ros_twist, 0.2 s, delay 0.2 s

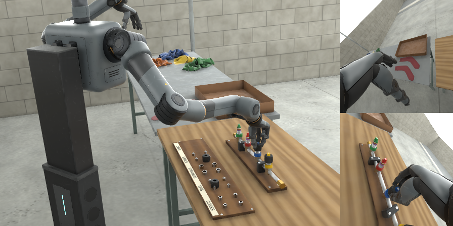R 430 -540 104, -1 -1 -100, 100 -1 -1, 22, tips 18 27 124, 25 66 125, 6 66 124, -14 42 56. L 560 230 531, 0 0 -100, -100 0 0, 96, tips 17 13 122, 29 -106 123, 6 -107 125, -18 -107 121. Base. Camera -1037 -1279 841, 73 59 -34, 61 -79 -7

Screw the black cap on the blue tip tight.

right_twist: {linear: {x: 0.002, y: 0.001, z: 0.000}, angular: {x: -0.02, y: -0.03, z: -1.99}}
right_gripper: {position: 0.007}
right_thumb: {thumb_x: 0.000, thumb_y: 0.000, thumb_z: 0.000}
right_index: {index_x: 0.000, index_y: 0.000, index_z: 0.000}
right_middle: {middle_x: 0.000, middle_y: 0.000, middle_z: 0.000}
right_ring: {ring_x: 0.000, ring_y: 0.000, ring_z: 0.000}
left_twist: {linear: {x: 0.000, y: 0.000, z: 0.000}, angular: {x: 0.00, y: 0.00, z: 0.00}}
left_gripper: {position: 0.096}
left_thumb: {thumb_x: 0.000, thumb_y: 0.000, thumb_z: 0.000}
left_index: {index_x: 0.000, index_y: 0.000, index_z: 0.000}
left_middle: {middle_x: 0.000, middle_y: 0.000, middle_z: 0.000}
left_ring: {ring_x: 0.000, ring_y: 0.000, ring_z: 0.000}
cmd_vel: {linear: {x: 0.000, y: 0.000}, angular: {z: 0.00}}
